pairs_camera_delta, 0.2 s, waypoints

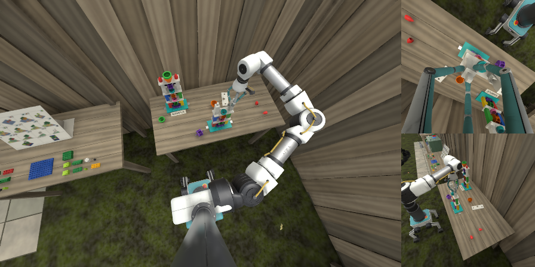R 217 -209 896, -2 37 93, -97 23 -11, 25, tips 0 -16 198, 18 10 199, -18 10 199. Base. Camera 1083, 0 -36 -93

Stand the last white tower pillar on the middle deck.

position x=+0 y=+2 z=+4 grip=-15 thumb thumb_x=+0 thumb_y=+9 thumb_z=-2 index index_x=-24 index_y=-9 index_z=-9 middle middle_x=+23 middle_y=-8 middle_z=-8 | base forward=+0 left=+0 turn_left=+0.0
